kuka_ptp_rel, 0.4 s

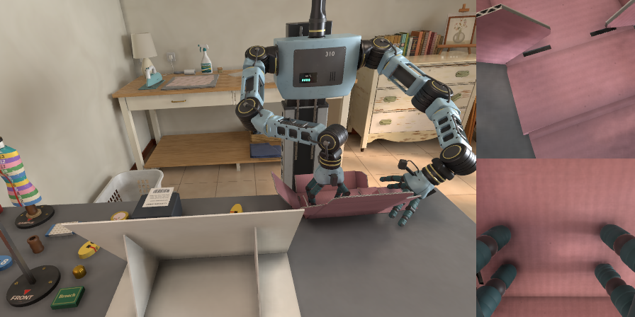R joints 57 13 -68 70 56 -91 -42, 517 -52 777, 0 0 -100, -5 100 0, 69, tips 18 -43 131, 19 43 131, -19 42 131, -19 -43 131. L joints 60 29 -71 50 111 -77 -7, 534 132 777, -19 -64 -74, -96 28 0, 112, tips 18 94 113, 19 -95 113, -19 -95 113, -19 94 113. Torso joints 658. Base. Camera 1236 -294 1332, -88 -3 -47, 0 100 -6

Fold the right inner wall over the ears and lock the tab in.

R: PTP_REL {A1 0.00, A2 0.09, A3 0.04, A4 0.14, A5 0.03, A6 -0.05, A7 0.01}
R: GRIP(71.3)
L: PTP_REL {A1 -3.27, A2 9.13, A3 -2.73, A4 19.93, A5 -0.69, A6 9.60, A7 11.64}
